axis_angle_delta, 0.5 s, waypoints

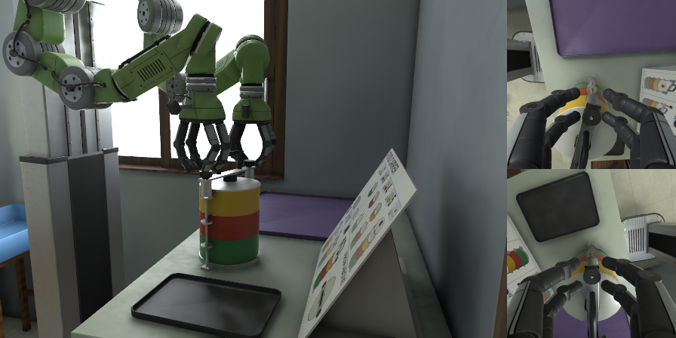R 458 -181 237, 0 1 -100, -99 16 0, 27, tips 19 -22 146, 18 22 146, -18 21 147, -18 -21 147. L 483 10 224, 0 0 -100, 100 5 0, 30, tips 18 23 146, 18 -23 146, -18 -23 146, -18 23 147. Base. Camera 878 -874 384, -40 90 -19, 91 40 1

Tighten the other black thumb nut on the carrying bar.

right position: 1.2 7.7 1.5; rotation: 0.97 -0.19 0.12 4.0; gripper: 0.6; thumb: 0.0 1.1 -0.3; index: 0.0 -1.6 -0.5; middle: 0.0 -1.5 -0.5; ring: 0.0 1.6 -0.5
left position: -1.1 -0.4 -0.1; rotation: 0.00 0.01 1.00 38.8; gripper: 3.0; thumb: 0.0 0.0 0.0; index: 0.0 0.0 0.0; middle: 0.0 0.0 0.0; ring: 0.0 0.1 0.0
base: 0.0 0.0 0.0
